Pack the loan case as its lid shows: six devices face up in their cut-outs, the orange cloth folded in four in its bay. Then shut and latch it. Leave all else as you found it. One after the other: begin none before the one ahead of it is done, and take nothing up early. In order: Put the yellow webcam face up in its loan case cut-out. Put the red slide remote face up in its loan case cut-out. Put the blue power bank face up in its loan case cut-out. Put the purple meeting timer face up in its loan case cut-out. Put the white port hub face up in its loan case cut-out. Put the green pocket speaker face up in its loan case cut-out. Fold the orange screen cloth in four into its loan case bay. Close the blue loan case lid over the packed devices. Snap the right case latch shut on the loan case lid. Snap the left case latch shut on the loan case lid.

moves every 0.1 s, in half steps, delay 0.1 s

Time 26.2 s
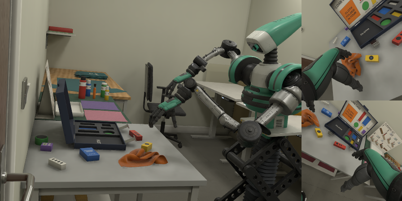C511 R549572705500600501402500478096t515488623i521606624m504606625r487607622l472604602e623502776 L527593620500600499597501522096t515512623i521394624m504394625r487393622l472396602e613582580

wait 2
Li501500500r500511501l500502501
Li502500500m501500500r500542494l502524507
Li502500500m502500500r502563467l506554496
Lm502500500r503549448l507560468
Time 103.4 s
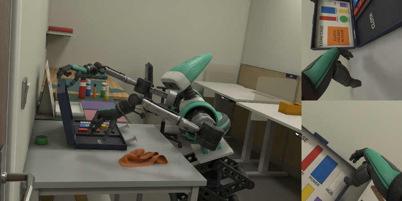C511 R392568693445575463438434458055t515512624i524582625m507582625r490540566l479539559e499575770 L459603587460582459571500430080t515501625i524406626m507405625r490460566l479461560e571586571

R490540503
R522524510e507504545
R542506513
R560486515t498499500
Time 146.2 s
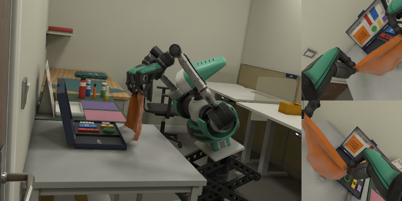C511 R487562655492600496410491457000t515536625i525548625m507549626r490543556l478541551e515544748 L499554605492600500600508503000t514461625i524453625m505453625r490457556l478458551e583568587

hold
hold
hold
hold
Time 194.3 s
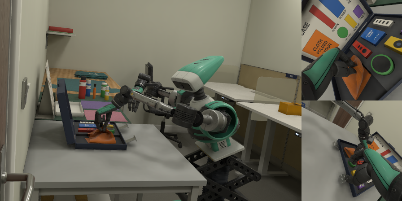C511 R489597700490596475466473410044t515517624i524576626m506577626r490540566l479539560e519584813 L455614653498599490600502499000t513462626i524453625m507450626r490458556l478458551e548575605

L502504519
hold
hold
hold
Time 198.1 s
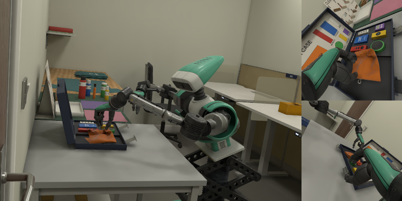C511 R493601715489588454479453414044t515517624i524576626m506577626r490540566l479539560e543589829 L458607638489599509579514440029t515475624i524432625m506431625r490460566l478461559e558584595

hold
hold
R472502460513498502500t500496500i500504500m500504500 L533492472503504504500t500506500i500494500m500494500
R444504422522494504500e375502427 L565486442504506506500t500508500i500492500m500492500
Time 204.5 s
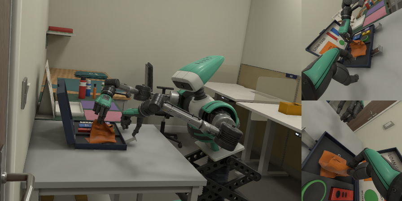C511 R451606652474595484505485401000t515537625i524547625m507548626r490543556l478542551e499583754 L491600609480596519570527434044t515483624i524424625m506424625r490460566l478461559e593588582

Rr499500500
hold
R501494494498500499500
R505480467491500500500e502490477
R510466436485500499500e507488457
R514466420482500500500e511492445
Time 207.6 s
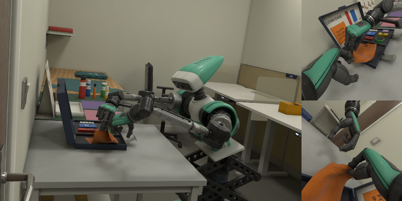C511 R460603612474584452507452413000t515536625i524547625m507548626r490543556l478542551e506586730 L483601596503589545594514467042t515482624i524425625m506425625r490460566l478461559e581588584

L466514493530480483500e466500511
L461512497529480485500
L461516503529480485500
L460516505529482485500
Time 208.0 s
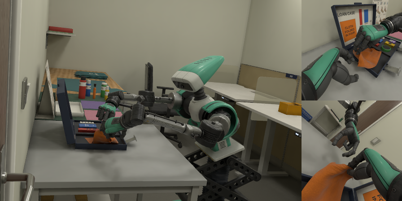C511 R460603612474584452507452413000t515536625i524547625m507548626r490543556l478542551e506586730 L475604595505577563598507483042t515482624i524425625m506425625r490460566l478461559e573588587

L466520511527484486500
L474520517520486490500
L486524524512492494500
L495526533
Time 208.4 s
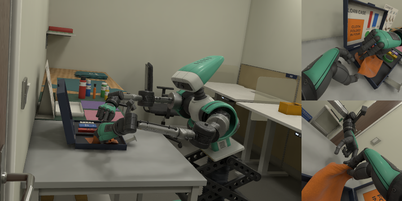C511 R460603612474584452507452413000t515536625i524547625m507548626r490543556l478542551e506586730 L469607598504565576600500495042t515482624i524425625m506425625r490460566l478461559e567591589

L502530538
L503528535
L503518521
hold
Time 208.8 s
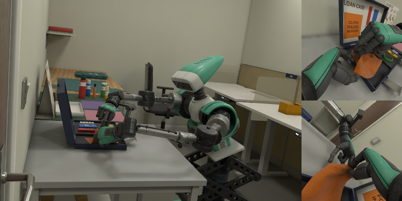C511 R460603612474584452507452413000t515536625i524547625m507548626r490543556l478542551e506586730 L469613605504564577600500495042t515482624i524425625m506425625r490460566l478461559e570594588

L501500503
hold
Lt500497500i500502500m500503500
L502498510t500495500i500504500m500505500
L503500517i500504500
L502500514t500496500i500504500m500505500
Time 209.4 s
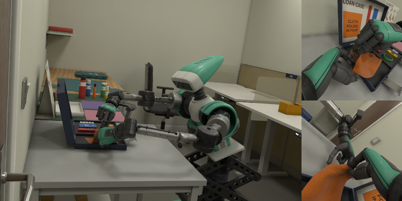C511 R460603612474584452507452413000t515536625i524547625m507548626r490543556l478542551e506586730 L469614607504564577600500495038t515479624i524427625m506428625r490460566l478461559e571594588

Lt500496500i500504500m500505500
L502498501t500496500i500504500m500505500
Lt500496500i500504500m500505500
Lt500496500i500504500m500505500
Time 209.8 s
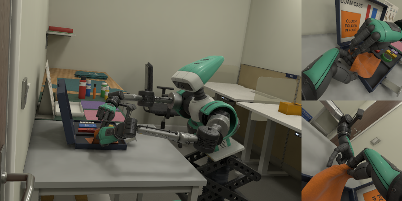C511 R460603612474584452507452413000t514536625i524547625m507548626r490543556l478542551e506586730 L469614608504564577600500495027t515475624i524432625m506434625r490460566l478461559e572595587

Lt500496500i500504500m500505500
Lt500495500i500504500m500505500
Lt500496500i500504500m500505500
Lt500495500i500504500m500505500
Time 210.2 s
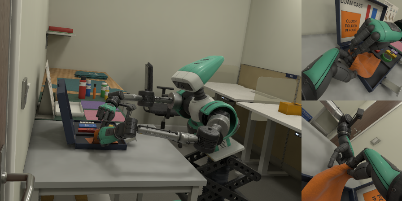C511 R460603612474584452507452413000t514536625i524547625m507548626r490543556l478542551e506586730 L469614608504564577600500495016t515470624i524437625m506440625r490460566l478461559e572595587

Lt500495500i500505500m500505500
Lt500495500i500505500m500505500
Lt500495500i500505500m500505500
Lt500495500i500505500m500505500
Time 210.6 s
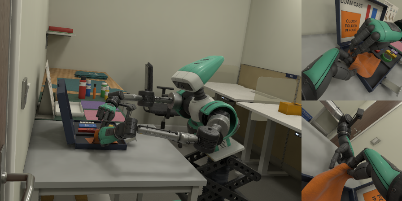C511 R460603612474584452507452413000t514536625i524547625m507548626r490543556l478542551e506586730 L469614608504564577600500495005t515464625i524442625m506446625r490460566l478461559e572595587

Lt500495500i499505500m500506500
Lt500493499i499506499
Lt500495499i499507499
Lt500496498i500507498
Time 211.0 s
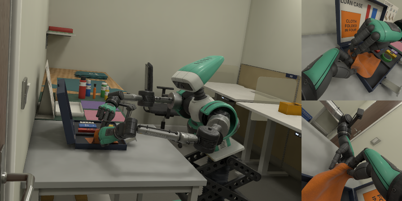C511 R460603612474584452507452413000t514536625i524547625m507548626r490543556l478542551e506586730 L469614608504564577600500495000t515463626i524446626m507450627r490460566l478461559e572595587

Lt500490497i499503498m499506497
Lt501484495i498504498m499507496r500500498l501500498
Lt501478494i498504498m498509495r500500497
Ll501499497
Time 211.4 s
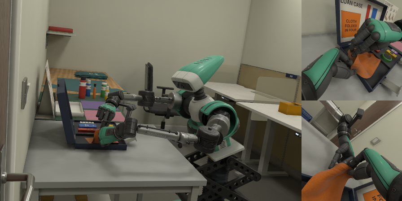C511 R460603612474584452507452413000t514536625i524547625m507548626r490543556l478542551e506586730 L469614608504564577600500495000t515465626i524451625m507451627r490460566l478461559e572595587

Lt502479493r500500497
Lr500500497l501500498
L502498501500496500500i499504498r500500497l500500498
L508492497499486506500r500500497l500500498
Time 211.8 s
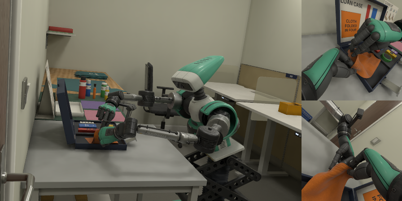C511 R460603612474584452507452413000t514536625i524547625m507548626r490543556l478542551e506586730 L469614608504564577600500495000t514463626i523452625m505451627r490460562l479460556e572595587

L516484494496474514500l500500498
L521478492497466516500r500499497l500499498
L522476495497466516500l500499498
L521480497497466516500
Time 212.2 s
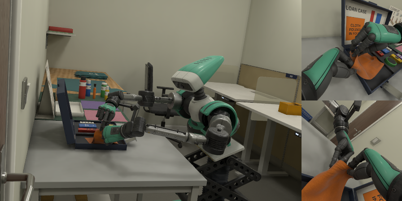C511 R460603612474584452507452413000t514536625i524547625m507548626r490543556l478542551e506586730 L471611607487565575599507511000t514463626i523452625m505451627r490460559l479460553e584594584

L519482498497468516500r500499499l500499499
L512486499498480510500
Lr500499499
Lr500499499
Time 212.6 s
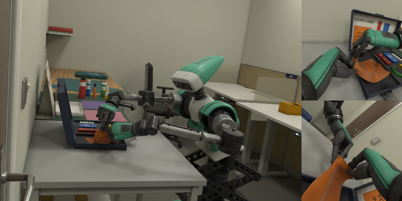C511 R460603612474584452507452413000t515536625i524547625m507548626r490543556l478542551e506586730 L474608606465564568593518531000t514463626i524452625m505451626r490459557l478458551e597592582

hold
Lr500499499
hold
R499496506501498498500 L502496510496496503500
